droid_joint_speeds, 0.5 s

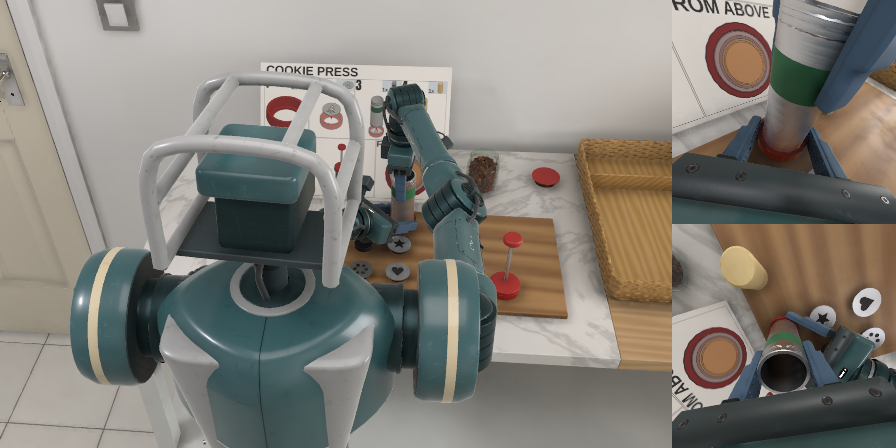R joints 76 5 -50 31 -132 97 118, 641 -162 117, -1 -2 -100, -99 17 0, 49. L joints 45 -10 -48 45 -139 21 -16, 638 -160 34, 63 -65 -43, -72 -69 0, 60. Torso joints 455. Base. Camera -584 -138 1133, 73 7 -68, 8 -100 -2

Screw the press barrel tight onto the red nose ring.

[-0.05, -0.02, 0.18, 0.03, -0.17, 0.04, 1.04, 0.46, 0.00, 0.00, 0.00, 0.00, 0.00, 0.00, 0.00, 0.55, -0.001, 0.000, 0.000, 0.000]
